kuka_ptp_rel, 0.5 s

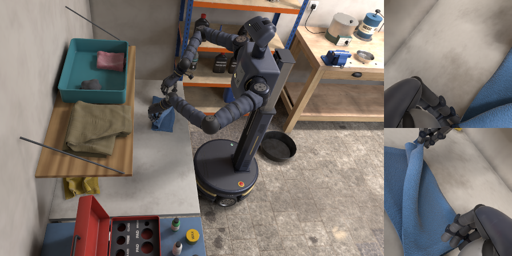R joints 73 51 -95 116 44 -51 49, 497 -132 865, 0 0 -100, 86 51 0, 29, tips 15 25 124, 21 69 126, 4 69 125, -13 70 121, -27 72 109. L joints 80 36 -97 94 56 -54 48, 593 101 876, -7 2 -100, -93 37 7, 0, tips 17 -36 126, 23 -52 126, 4 -51 125, -13 -47 122, -28 -49 109. Torso joints 695. Base. Camera 673 1385 2204, -16 -66 -73, -99 9 13

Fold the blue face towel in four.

R: GRIP(29.6)
L: PTP_REL {A1 -0.86, A2 1.80, A3 -0.36, A4 2.36, A5 -0.69, A6 -1.24, A7 1.66}
